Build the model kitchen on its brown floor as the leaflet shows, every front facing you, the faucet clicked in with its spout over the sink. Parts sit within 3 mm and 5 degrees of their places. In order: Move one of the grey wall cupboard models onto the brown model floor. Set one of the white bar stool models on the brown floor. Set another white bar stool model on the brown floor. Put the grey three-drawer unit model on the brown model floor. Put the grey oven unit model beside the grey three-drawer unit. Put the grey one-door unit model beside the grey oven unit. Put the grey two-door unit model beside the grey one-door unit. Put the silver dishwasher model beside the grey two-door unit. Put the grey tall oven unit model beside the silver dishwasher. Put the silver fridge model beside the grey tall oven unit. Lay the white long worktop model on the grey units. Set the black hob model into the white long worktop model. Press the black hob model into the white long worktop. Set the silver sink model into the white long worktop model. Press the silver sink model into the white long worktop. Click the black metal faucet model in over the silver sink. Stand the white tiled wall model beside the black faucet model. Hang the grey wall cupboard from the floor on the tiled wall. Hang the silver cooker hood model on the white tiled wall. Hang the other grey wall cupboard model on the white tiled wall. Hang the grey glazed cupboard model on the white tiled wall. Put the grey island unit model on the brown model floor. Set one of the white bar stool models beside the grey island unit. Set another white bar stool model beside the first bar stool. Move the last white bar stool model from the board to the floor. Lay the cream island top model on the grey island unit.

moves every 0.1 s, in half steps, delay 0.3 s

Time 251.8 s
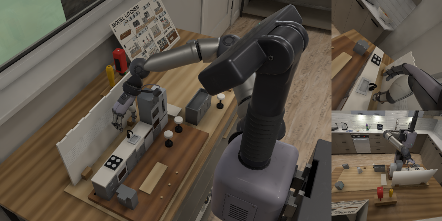C543 R459700445504600497426501433054t512506606i519575607m505570607r491535579e545639464

Rr501512498
Rt500501500i500499500m500500499r500504498
R494490500500506500500t500513501i500488501m500491500r500492499
R488476505500514500500t500516501i500485501m500488500r500489500
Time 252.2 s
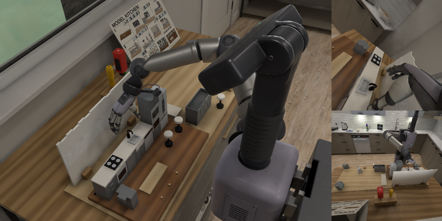C543 R459700445504600497426501433081t512490603i518588604m503589605r489586603e545640464

R479454512501530502500t500514500i500487500m500487500r500488500
R470434520501546502500t500512500i500488500m500488500r500488500
R461416525501560502500t500514500i500488500m500488500r500489500
R454408529501568502500t500515500i500488500m500488500r500488500e496440474
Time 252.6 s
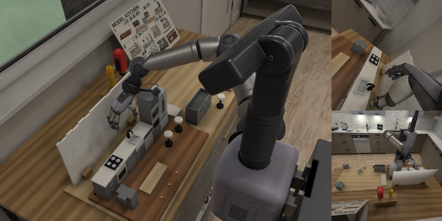C543 R458698446504600497422501437063t513502604i518576605m503580605r490580602e545639463

R451422531504574502500i500490500m500488500r500488500e487438469
R451448531504574502500t500503500i500495500m500493500r500493500e476438463
R451472531504574502500t500502500i500497500m500495500r500495500e464438455
R451484531504574502500i500498500m500499500r500497500e452438444
